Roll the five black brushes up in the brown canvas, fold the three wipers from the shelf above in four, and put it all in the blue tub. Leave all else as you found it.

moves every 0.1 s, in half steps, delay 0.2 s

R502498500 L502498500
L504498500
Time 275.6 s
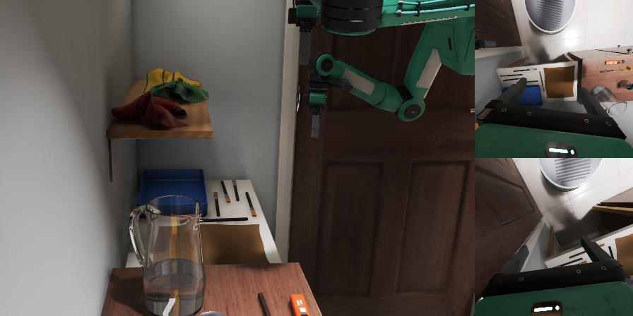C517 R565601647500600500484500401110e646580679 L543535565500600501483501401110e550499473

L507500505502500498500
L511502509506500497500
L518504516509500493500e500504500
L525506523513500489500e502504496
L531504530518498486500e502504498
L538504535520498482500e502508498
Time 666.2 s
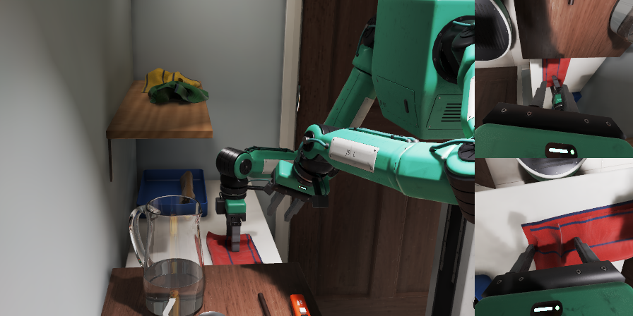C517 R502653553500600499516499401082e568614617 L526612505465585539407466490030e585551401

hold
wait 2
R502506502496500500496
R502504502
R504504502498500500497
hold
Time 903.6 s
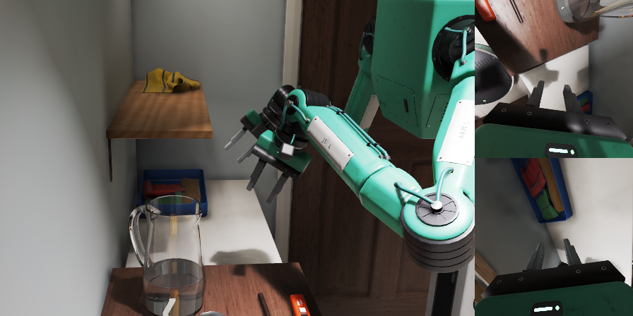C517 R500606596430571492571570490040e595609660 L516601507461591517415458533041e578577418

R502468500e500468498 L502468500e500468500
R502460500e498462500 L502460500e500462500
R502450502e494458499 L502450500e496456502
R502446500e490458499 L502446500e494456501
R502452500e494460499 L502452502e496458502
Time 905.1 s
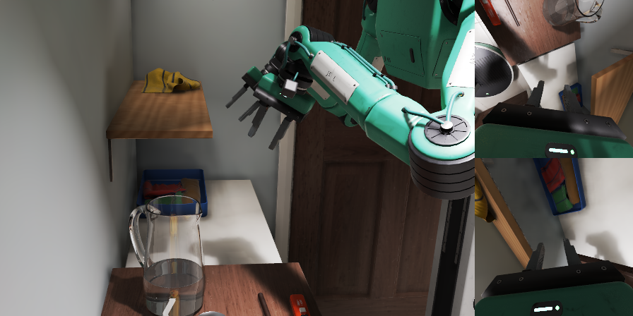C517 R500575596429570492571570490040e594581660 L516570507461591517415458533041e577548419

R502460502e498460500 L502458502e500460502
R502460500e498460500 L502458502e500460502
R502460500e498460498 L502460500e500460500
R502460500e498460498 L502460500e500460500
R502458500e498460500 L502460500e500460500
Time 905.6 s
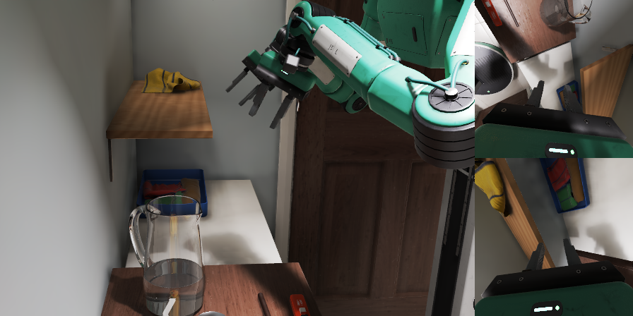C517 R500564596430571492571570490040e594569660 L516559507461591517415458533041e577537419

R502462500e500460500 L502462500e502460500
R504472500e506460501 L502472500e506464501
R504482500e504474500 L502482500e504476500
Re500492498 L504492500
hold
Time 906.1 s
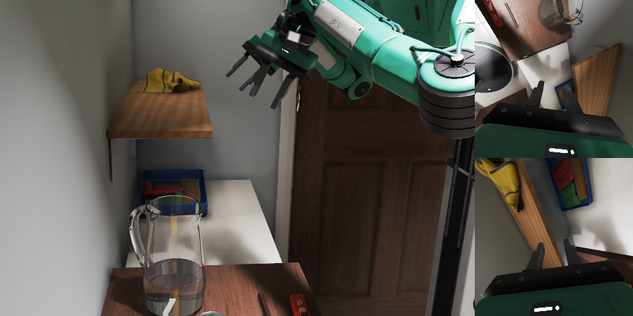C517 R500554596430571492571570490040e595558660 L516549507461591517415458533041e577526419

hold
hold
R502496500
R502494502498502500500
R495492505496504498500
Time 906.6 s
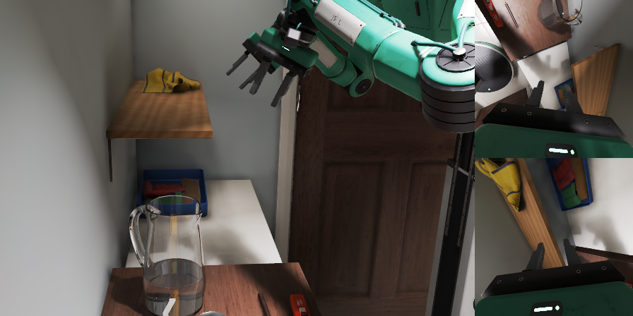C517 R500553596430571492571570490040e596557660 L516548507461591517415458533041e578525418

R487488507495506495500
R477484511493510493500
R468478516489514489500
R461474520486520486500
R455470523484522484500
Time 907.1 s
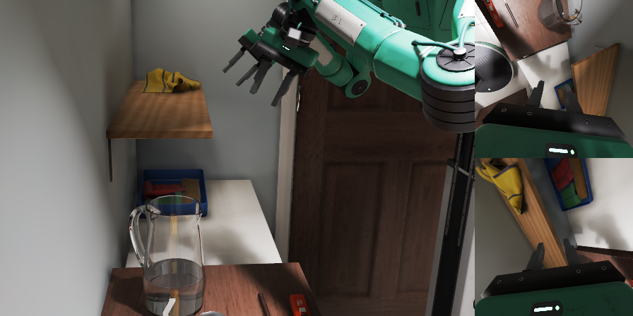C517 R497551597432573493573567484040e592558658 L516548507461591517415458533041e578525418

R453472525484522484500
R455476525484522484500
R457482527482522484500
R457488527482522482500
R459494527484522482500
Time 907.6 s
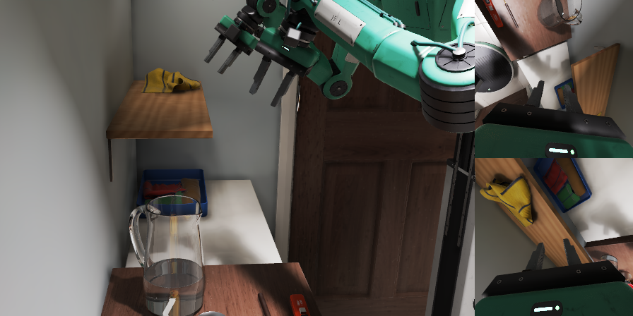C517 R484545603442581494576551460040e576557649 L516548507461591517415458533041e578525418

R459498525484522484500
R459500525484522484500
R460500528484522482500e455486471
R460502528484522482500
R459502527484520484500
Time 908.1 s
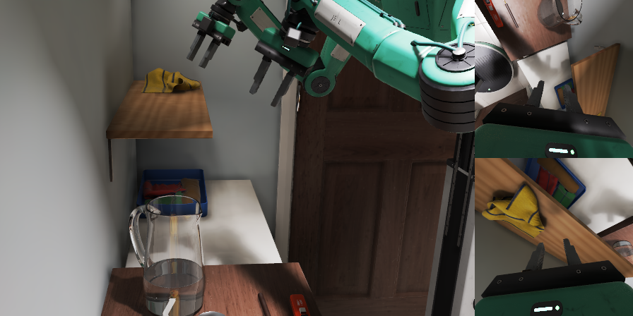C517 R472544610455589490572530438040e563554642 L516548507461591517415458533041e578525418

R459504527484520484500
R456506529486522484500
R454512531489522487500
R452520533493520487500
R449528536495518489500
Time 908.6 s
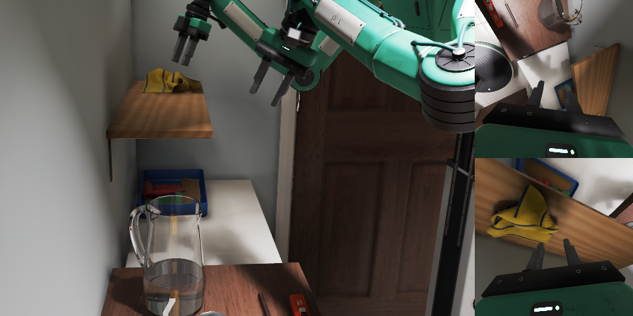C517 R459546618468593484561508421040e551549636 L516548507461591517415458533041e578525418

R449532536499516492500
R456532533503514492500
R462528528503512494500
R473522521502508498500
R482514516502506498500
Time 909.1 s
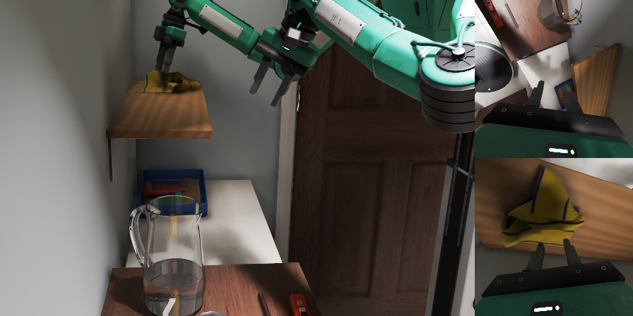C517 R445554627476596486548499412040e542542636 L516548507461591517415458533041e578525418

R493506509
hold
L502498500
hold
hold
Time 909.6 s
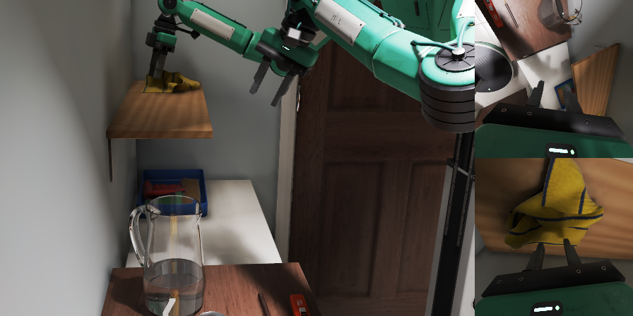C517 R440558631477597488544499410040e539539636 L516548507461591517415458533041e578525418

R502498500
hold
R502496498
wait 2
R504500500
R504502500
R502506500
R502512500
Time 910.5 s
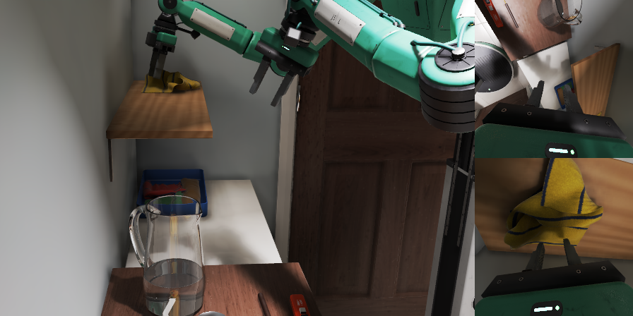C517 R440558630477597488544499410040e539540636 L516548507461591517415458533041e578525418

R502516500
R502518500
R502518500
R504514500
R504510498
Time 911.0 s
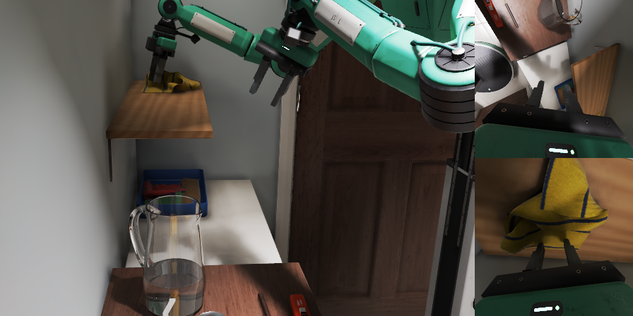C517 R440562630477597488544499410040e540541636 L516548507461591517415458533041e578525418

hold
R502500500
hold
hold
hold
R502500500
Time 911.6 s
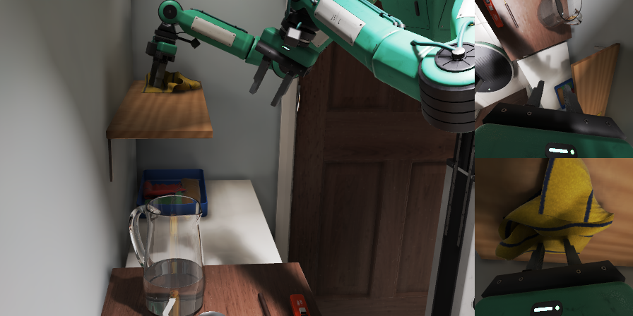C517 R440564630477597488544499410040e541541636 L516548507461591517415458533041e578525418

R502502500
R504504500
hold
R502502500
R502504500
R502506500
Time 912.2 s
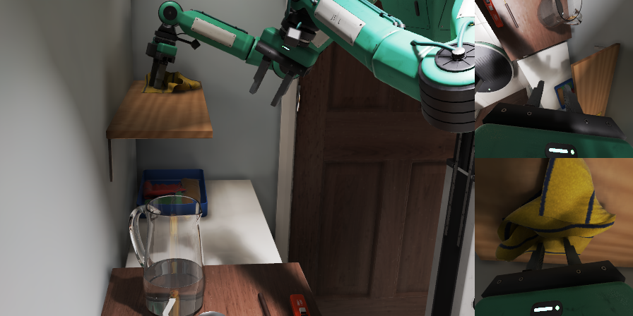C517 R440565630477597488544499410040e541542636 L516548507461591517415458533041e578525418

hold
hold
R502504496
R505504491500498500500
R506504485500496500500
R509504477
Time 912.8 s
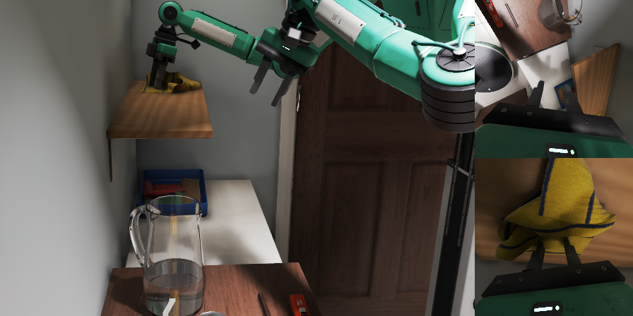C517 R440565630477597489544500410040e541542636 L516548507461591517415458533041e578525418

R510504469500496500500
R511504461500494500500
R511504459500494498500
R511504459500494498500
R511504457500494500500
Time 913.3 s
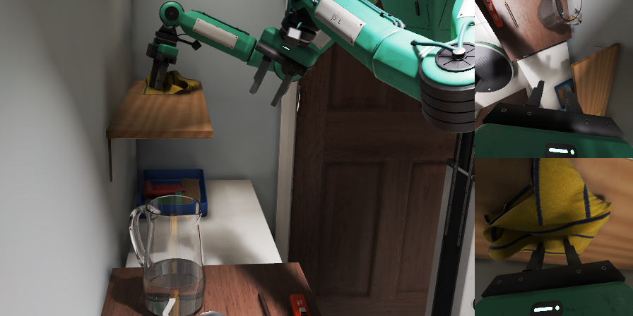C517 R442565624477597488547500412040e542543633 L516548507461591517415458533041e578525418

R513504457500492500500
R513504459500492500500
R515504461500490500500
R517504460500488500500
R517506460498488500500
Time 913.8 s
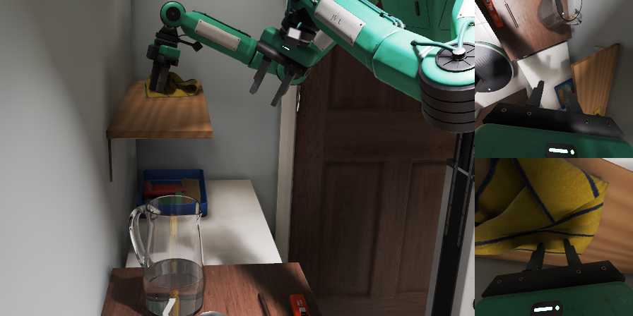C517 R444565613478597487552501415040e543545629 L516548507461591517415458533041e578525418

R517506462498486498500
R519504462500484498500
R519504462500484500500
R519504460500482500500
R521504460500482500500
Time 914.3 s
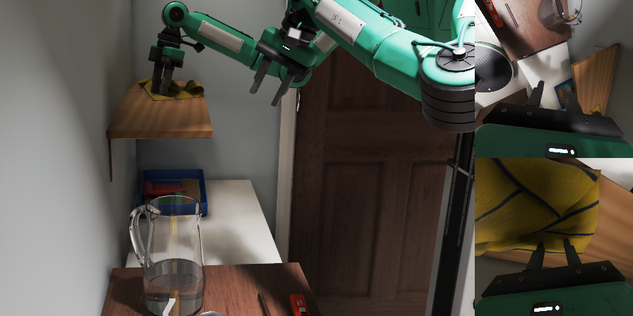C517 R448565602480597484563500422040e544546626 L516548507461591517415458533041e578525418

R521504462500484500500
R518504464500484498500
R516504470500486498500
R513504477500490500500
R512504483500492500500
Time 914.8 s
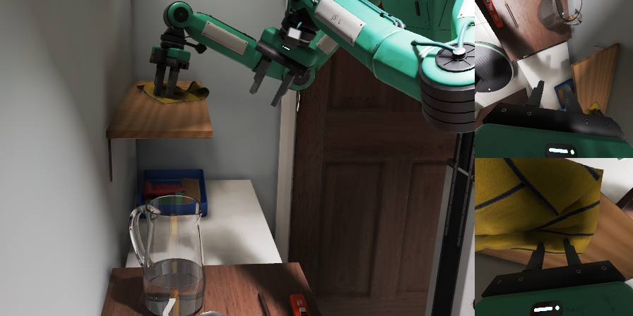C517 R452565592483597481574500433040e545547624 L516548507461591517415458533041e578525418

R509504489
R505504495498498500500
hold
hold
R504504496
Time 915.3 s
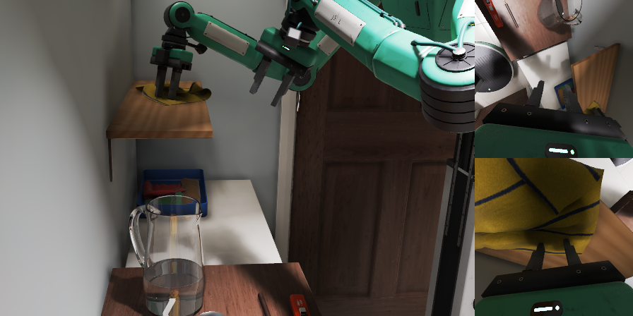C517 R454565588484597480578500437040e546548623 L516548507461591517415458533041e578525418

R509504493500498500500
R514504488500496500500
R518504482500494500500
R523504479500492500500
R525504473500490498500
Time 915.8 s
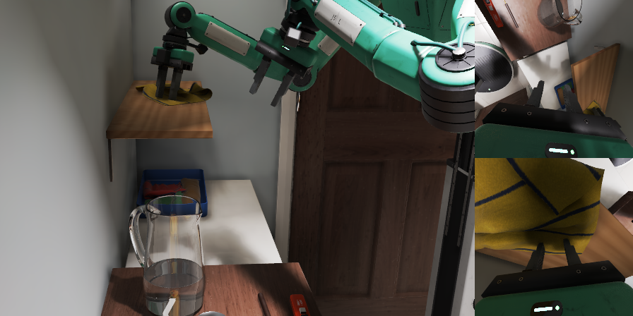C517 R455565587484597480579500438040e546548622 L516548507461591517415458533041e578525418

R528504469500488498500
R530504469500488500500
R530504471500490500500
R530504471500488500500
R530504469500488500500
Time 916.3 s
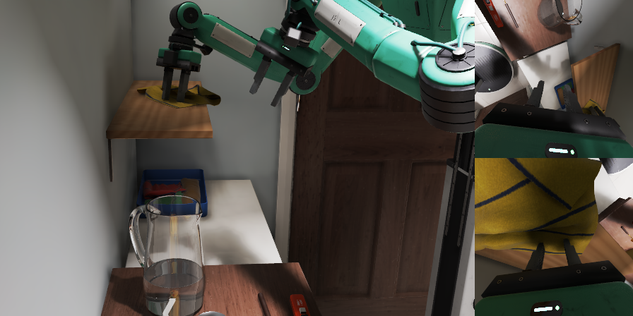C517 R461565580486597479584500446040e549550621 L516548507461591517415458533041e578525418

R530504469500488498500
R528504471500488498500
R523504477498490500500
R520504482498492500500
R516504488500492500500
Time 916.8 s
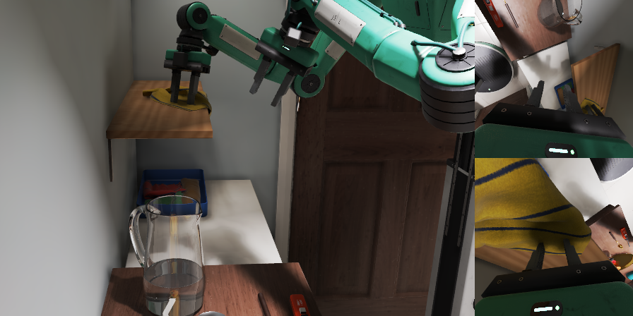C517 R468565572488597477589500455040e551552619 L516548507461591517415458533041e578525418

R511504493
R506504497
hold
hold
hold
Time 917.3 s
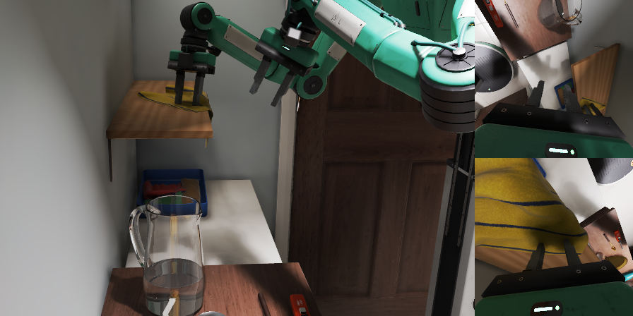C517 R471565569489597476591500460040e552553618 L516548507461591517415458533041e578525418

hold
hold
hold
hold
hold
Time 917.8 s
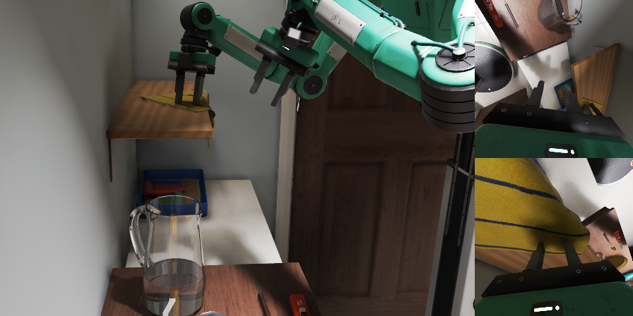C517 R471565568489597476592500460040e552553618 L516548507461591517415458533041e578525418

hold
hold
hold
hold
hold
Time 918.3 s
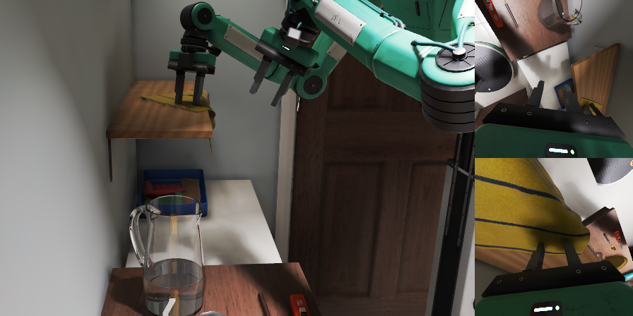C517 R471565568489597476592500460040e552553618 L516548507461591517415458533041e578525418

hold
hold
hold
hold
hold
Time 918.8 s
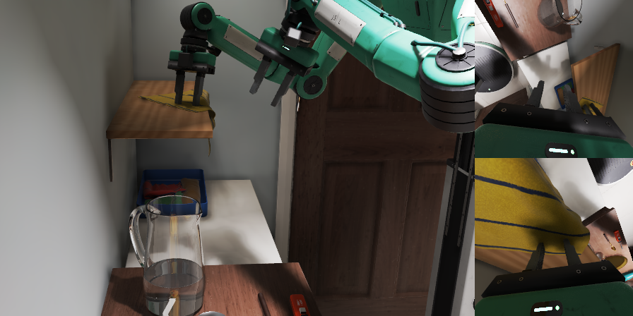C517 R471565568489597476592500460040e552553618 L516548507461591517415458533041e578525418

hold
hold
hold
hold
R502504496
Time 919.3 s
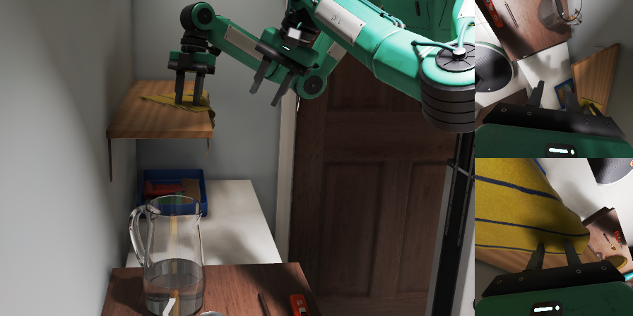C517 R471565568489597476592500460040e552553618 L516548507461591517415458533041e578525418

R501504488500502500500
R502504482500504500500
R501504476500506500500
R500504468500508500500
R500504462500508500500
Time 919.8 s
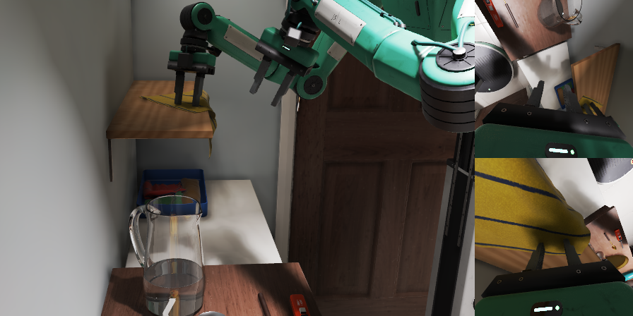C517 R471565566489597477591500458040e552553616 L516548507461591517415458533041e578525418

R501504460500510500500
R501504460498510500500
R501504460498508500500
R501504460500508500500
R498504462500510500500
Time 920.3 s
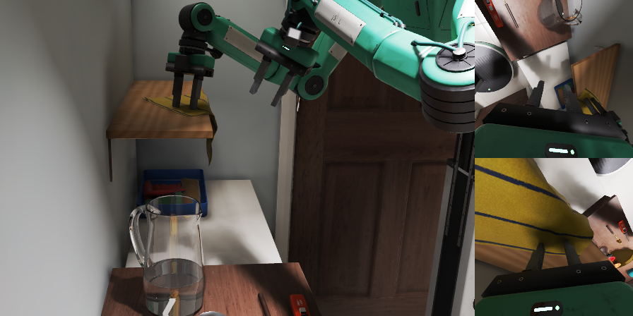C517 R470565557487597477587500451040e551552609 L516548507461591517415458533041e578525418

R497504461500510500500
R492504463500512500500
R490504463498514500500
R488502464500514500500
R486504464500514500500
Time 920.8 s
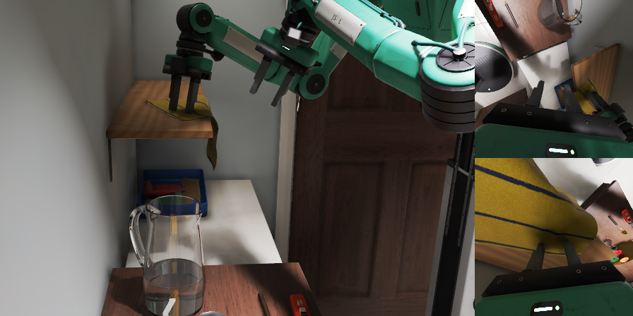C517 R469565546485597479582500443040e550550601 L516548507461591517415458533041e578525418

R482504464500516500500
R482502466500516500500
R484502468498514500500
R484502468498514500500
R485504472500514500500
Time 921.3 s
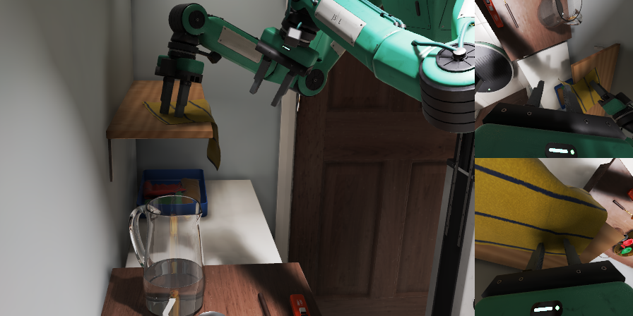C517 R464565536483597482573500432040e547546593 L516548507461591517415458533041e578525418

R489504475500512500500
R492502483500508500500
R495504489498506500500
R496504496
hold
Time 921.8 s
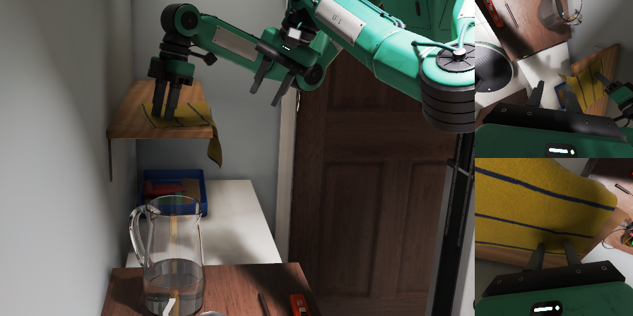C517 R461565529481597484566500425040e545542586 L516548507461591517415458533041e578525418

hold
R502504502500500500500
hold
hold
hold
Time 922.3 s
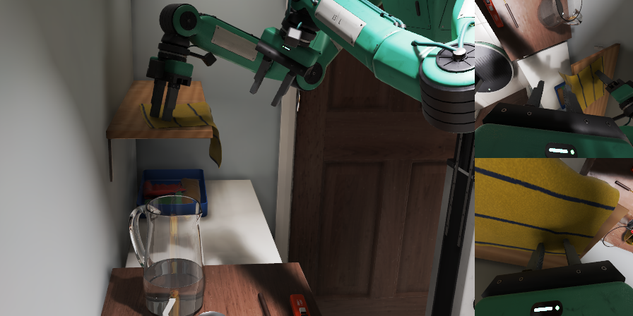C517 R460565528481597483565500424040e544542585 L516548507461591517415458533041e578525418

hold
hold
hold
hold
hold
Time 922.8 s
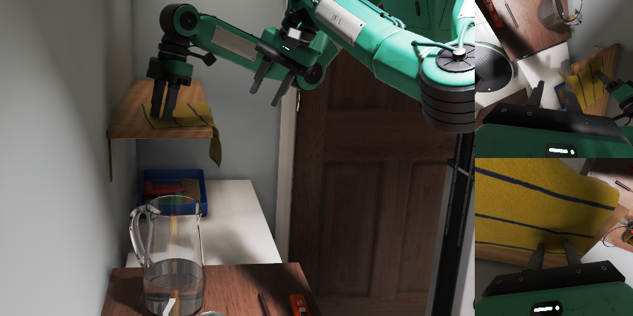C517 R460565528481597483565500424040e544542585 L516548507461591517415458533041e578525418

hold
hold
R500504500
R498502498500502500500
R495504493500504500500
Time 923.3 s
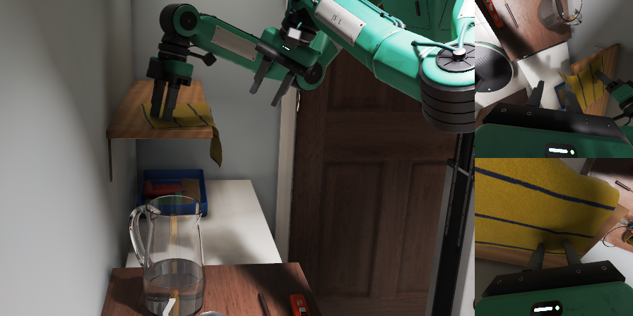C517 R460565528481597483565500424040e544542585 L516548507461591517415458533041e578525418

R491504491498508500500
R488502486498510500500
R486504482500510500500
R484504480500510500500
R482502482500512502500
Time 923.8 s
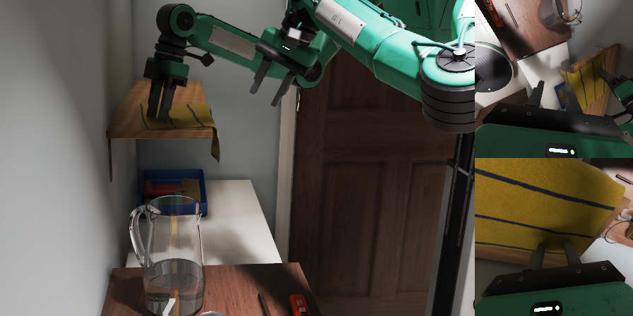C517 R458565525480597484561500420040e543540583 L516548507461591517415458533041e578525418

R482502480500512502500
R482502480500512500500
R484502482500512500500
R488502484500510500500
R489502489498508502500
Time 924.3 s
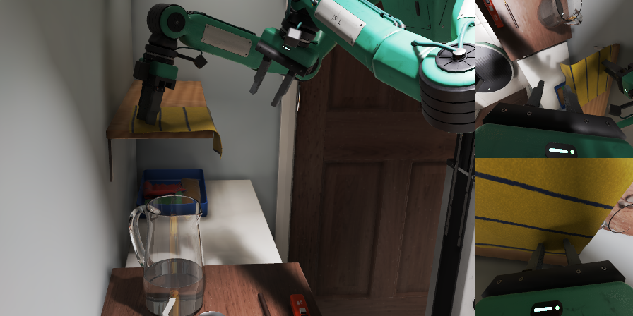C517 R453565519478597487552500414040e540534577 L516548507461591517415458533041e578525418

R493502493498506502500
R494504497500504500500
R498504500
hold
hold
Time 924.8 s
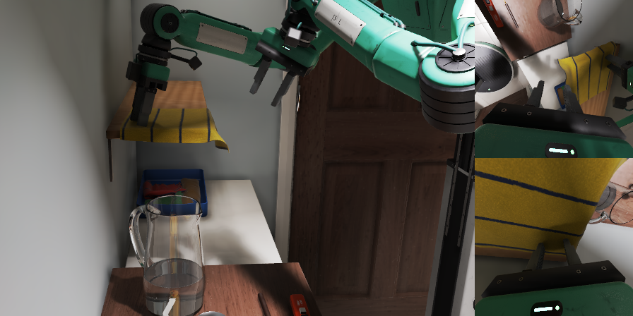C517 R450565516477597488546500411040e538530574 L516548507461591517415458533041e578525418

hold
hold
hold
hold
hold
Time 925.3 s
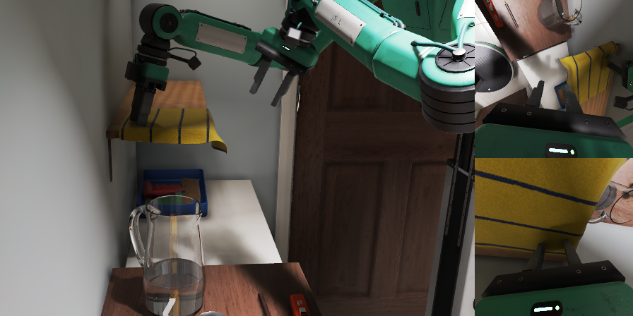C517 R450565516477597488546500411040e538530574 L516548507461591517415458533041e578525418

hold
hold
hold
hold
hold
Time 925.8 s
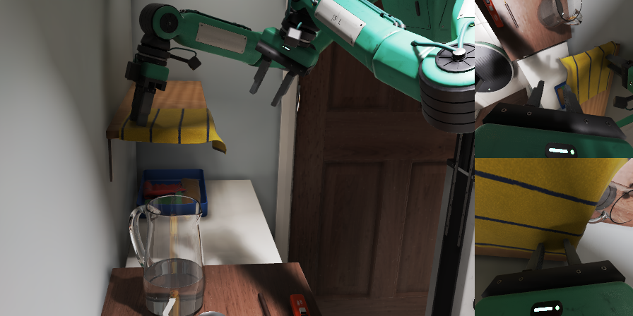C517 R450565516477597488546500411040e538530574 L516548507461591517415458533041e578525418

hold
hold
hold
hold
hold
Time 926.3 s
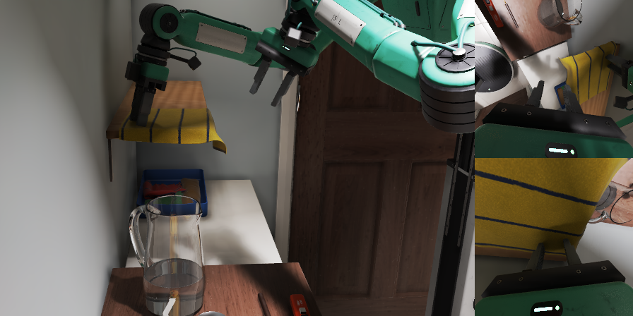C517 R450565516477597488546500411040e538530574 L516548507461591517415458533041e578525418

R504492504500498502500e495500511
R507482509500496504503e493506521
R512472518501492506500e492510531
R520468522503486508504e491512539
R525464527505482511500e497518542
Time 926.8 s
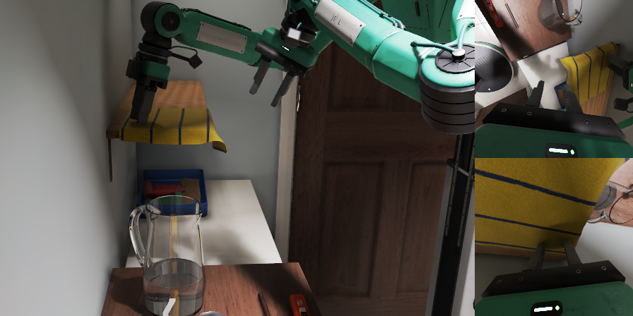C517 R450563516476596488547501412040e537531577 L516548507461591517415458533041e578525418

R530464534507480511505
R532472536511476513500
R534478538514476514500
R536482540516476514500
R536482540514476516504
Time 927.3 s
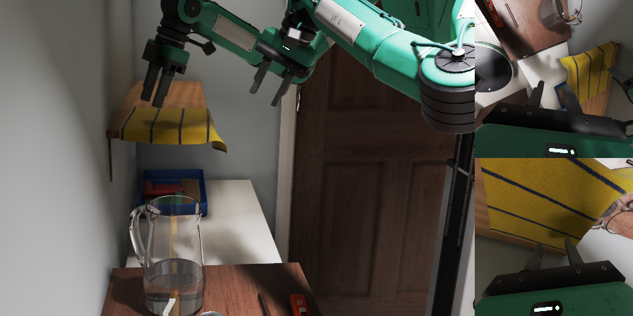C517 R457555524468594489561512422045e539538588 L516548507461591517415458533041e578525418

R536484540514476516500
R536482540514476514500
R538482539516474514500
R536484536516476514505 L502500502500498502504
R538488537514476516500 L502502502500496504500
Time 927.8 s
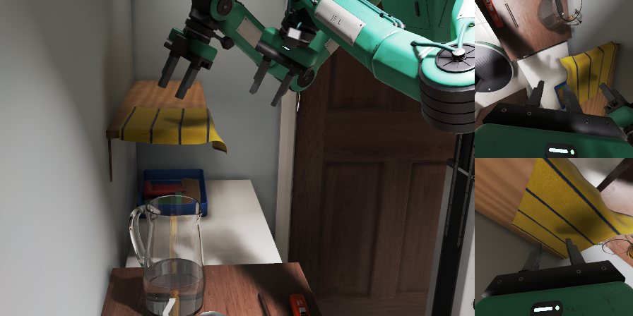C517 R466550534456590493574532441049e542544602 L516548507461591517415458533041e578525418

R540494537514478518504 L502502504499496506507
R540500535516480518500 L500504504501492510500
R543504531516480520504 L500508504500490514511
R545508527514482522500 L500510504500488516500
R547514528514484522504 L498512504500486518505
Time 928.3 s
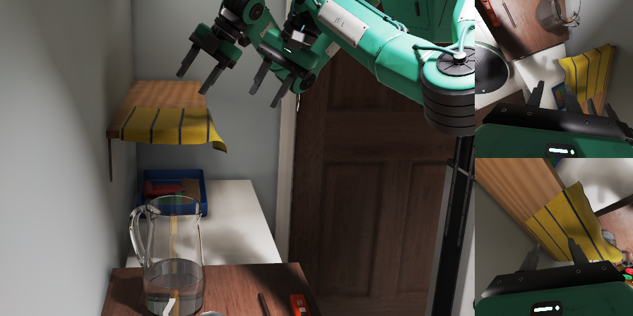C517 R476548544443582495578551464058e546548618 L515549507456589515416454529041e579526419

R545516527516484522500 L498514504500484520500
R545518527515482524503 L498514504502484520504
R545518527515482524500 L497512506502484520500
R545516527513484524500 L497512506499484522503
R539518525512486522500 L494516503499484522500
